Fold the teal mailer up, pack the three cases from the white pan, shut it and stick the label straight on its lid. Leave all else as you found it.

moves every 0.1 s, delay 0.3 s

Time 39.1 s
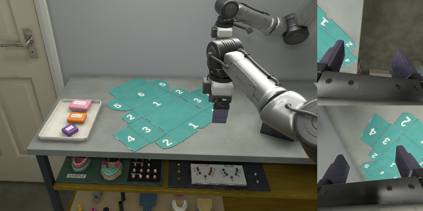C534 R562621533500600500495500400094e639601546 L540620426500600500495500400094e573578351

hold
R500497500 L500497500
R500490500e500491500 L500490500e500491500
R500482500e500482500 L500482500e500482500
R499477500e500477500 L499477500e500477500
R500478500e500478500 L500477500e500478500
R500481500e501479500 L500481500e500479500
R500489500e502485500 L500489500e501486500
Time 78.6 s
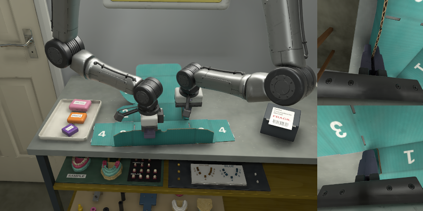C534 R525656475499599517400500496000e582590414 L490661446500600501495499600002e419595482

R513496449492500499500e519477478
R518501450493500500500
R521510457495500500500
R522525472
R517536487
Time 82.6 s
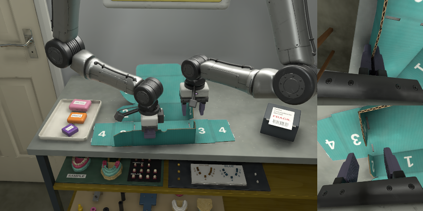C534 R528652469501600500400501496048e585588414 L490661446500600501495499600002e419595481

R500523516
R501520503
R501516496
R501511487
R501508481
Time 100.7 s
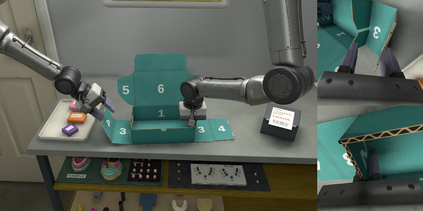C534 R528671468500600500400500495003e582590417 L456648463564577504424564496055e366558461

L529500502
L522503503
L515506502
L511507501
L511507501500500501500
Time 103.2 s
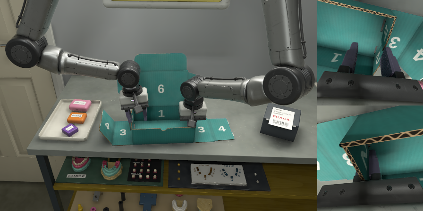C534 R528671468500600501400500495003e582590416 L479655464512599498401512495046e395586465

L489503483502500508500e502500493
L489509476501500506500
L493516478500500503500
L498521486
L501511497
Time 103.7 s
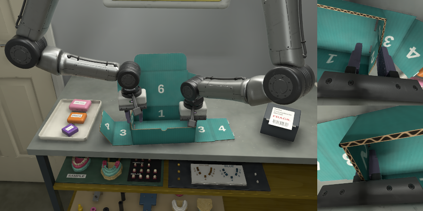C534 R528671468500600501400500493003e583590417 L475655461502600501400502495023e396586463

hold
hold
L499500500500500500480
hold
hold
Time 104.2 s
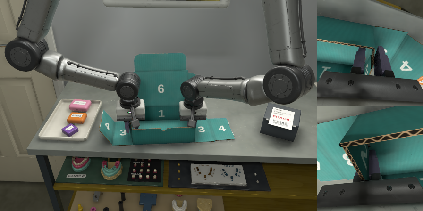C534 R529671468500600501400500495003e582590417 L474661456501600501400501495020e397587460

hold
hold
hold
R500500500500500500510
hold
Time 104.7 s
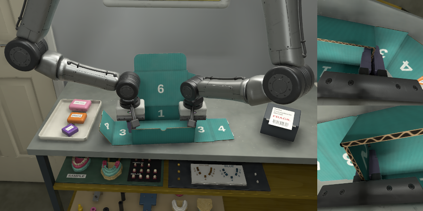C534 R528671468500600501400500495003e582590416 L474661456501600501400501495002e397587460

hold
hold
hold
hold
hold
R500500501
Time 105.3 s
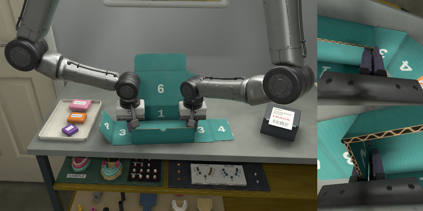C534 R528671468500600501400500495013e582590416 L474661456501600501400501495002e397587460

R500500502499500500500
R500499502
R500499502
hold
hold
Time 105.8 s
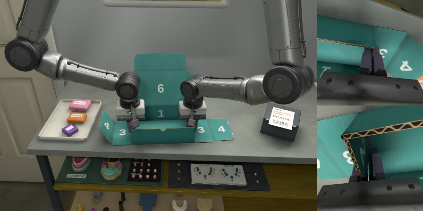C534 R528670468500600500400500495013e582590417 L474661456501600501400501495002e397587460

R500501500500500500487
hold
hold
hold
hold
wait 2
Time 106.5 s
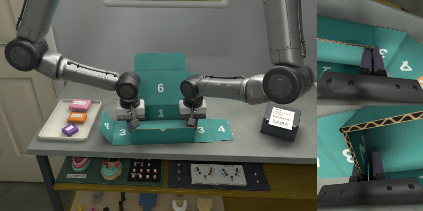C534 R528670469500600500400500495009e582590417 L474661456501600501400501495002e397587460

hold
hold
hold
L500501499
hold
hold
L500500499500500500516
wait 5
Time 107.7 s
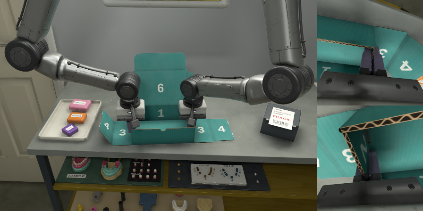C534 R528670469500600500400500495003e582590417 L474661456500600501400500495003e397587460

L500498500
L499487500
L496477501500500499500
L488474503500501494500
L479478505500501488500e462473507
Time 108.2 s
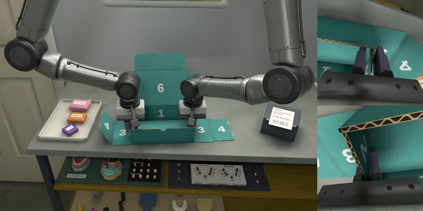C534 R528670469500600500400500495003e582590417 L474660455501600501400501495018e397587460

L472486507501500484500e456465508
L471494508501500482482
L470497507501500481500
R500501500499500500500 L470498508502500481500
L469498507502500481500
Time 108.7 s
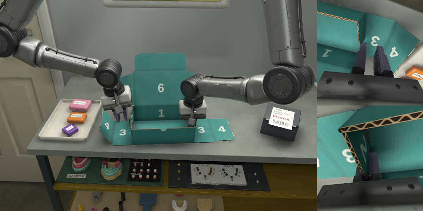C534 R529670469500600500400500495003e582590417 L464650458519598502402519496018e382576462

L471498507501500481500
L474501505501500480500
L478505504501500480500
R500501500499500503500 L482510501501500481500
R500500500499500506500 L485513500501500482500
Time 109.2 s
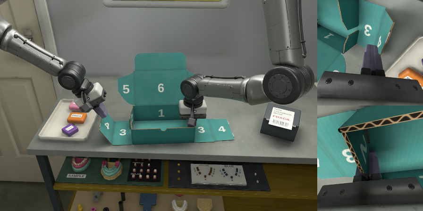C534 R529670469500600500400500495003e582590417 L448649462551586503414551496000e365556463

R501500500499500510500 L489513499501500485500
R501500500499500511500 L493510500501500489500
R501499500499500510500 L497505500
R500499500499500507500
hold
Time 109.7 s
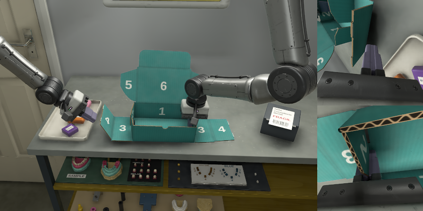C534 R529670469490599500401490495003e585589417 L440655463575566504434575497000e364553455

hold
R500500500500500501500 L509504500500500499500
L519509500
L526512500
L527513500500500499500
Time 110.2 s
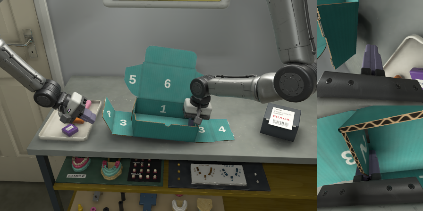C534 R529670469482598499402482495003e589588417 L439655463577564504436577497000e365554454

L524511500500500496500
L521508501500500493500e515518492
L517505500501500489500e515516489
L514503500501500486500
L510502501501499487500
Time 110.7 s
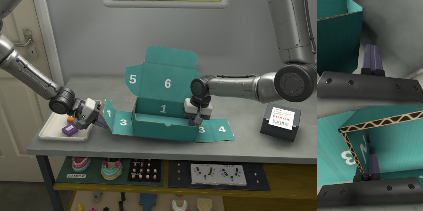C534 R529669469482598499402482495003e589588417 L452661463580560504440580497000e371564454

L508501501501500490500
R499501500500500498500 L506500500
R499501500500500495500 L505499501500500500500
R498501500500500492500 L506499500499500503500
R499501499500500489500 L508498500500500503540
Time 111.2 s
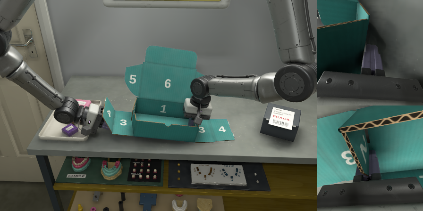C534 R529670469483599499402483495003e589588417 L459663463591542505458591498000e379572450

R499501500500500490500 L508498501500500503540
R499501500500500492500 L506498501500500503540
R500501500501500494500 L507499501500500504540
L506498501499500507540
L506496501499500511540
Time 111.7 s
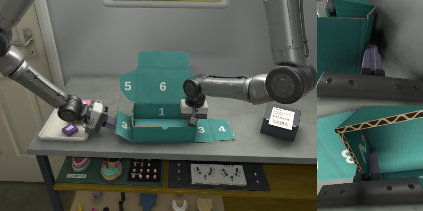C534 R528670469496600499400496495003e584590417 L462662463588546505454589498000e378572450

L507493501499500513538
L507490500499500512500
L507489500499500510500
L508489501500500508500
L511490501500500507500
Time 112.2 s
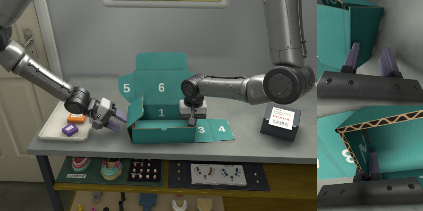C534 R528670469499600500400499495003e582590417 L465660463579561504439579497045e376570454

L512490501499500506500
L513491501499500505500
L513492501500500504500
L514493500500500503500
L514495501500500504500
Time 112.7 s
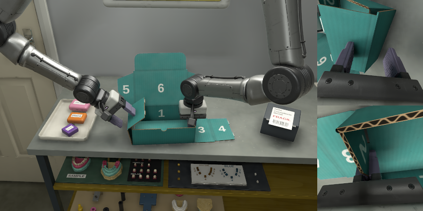C534 R529670469500600500400500495003e582590417 L471654464569572504428569496060e375569464

L513497501499500505500
L511500501499500506500
L509503501499500507500e510509511
L505503500500500505500e507506508
hold
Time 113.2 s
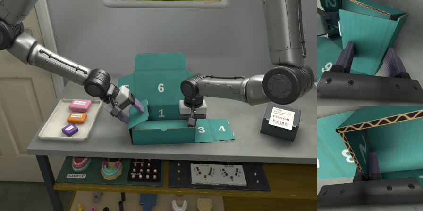C534 R529670469500600500400500495003e582590417 L478652464562578503422563496060e379573468

hold
hold
L500505501500500503500
L500509501499500508491
L500511502499500512500
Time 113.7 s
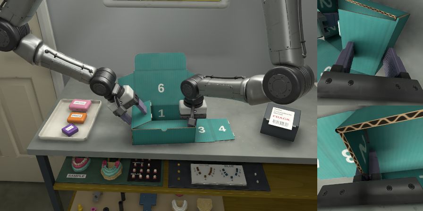C534 R529670469500600500400500495003e582590417 L479652464559581504419559496060e381575470

L500511501499501515500
L500510501499501518500
L500508500499500519500
L500508500499500519493e523515507
L500510500499500519500e524515507
